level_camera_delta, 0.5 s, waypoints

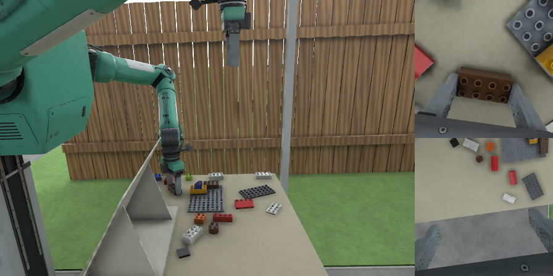R 64 18 738, 0 100 0, 0 0 100, 110. L -150 502 995, 1 100 0, 56 0 -83, 63. Base. Camera 521, -1 29 96, 100 4 0

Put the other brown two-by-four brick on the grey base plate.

R500500500500500500500 L500485500500500500490 B500500500
